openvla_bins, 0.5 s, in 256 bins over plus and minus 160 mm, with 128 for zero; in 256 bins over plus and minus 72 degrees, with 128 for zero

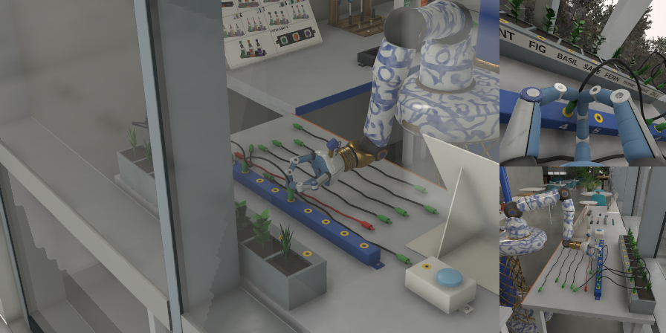R 90 42 1917, -88 36 -32, -44 -34 83, 1, tips 0 -15 134, 3 0 134, -7 4 135. Base. Camera 1013, -5 -88 -47

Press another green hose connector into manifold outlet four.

128 131 124 173 110 144 0 128 128 128 128 128 128 128 128 128 128 128 128
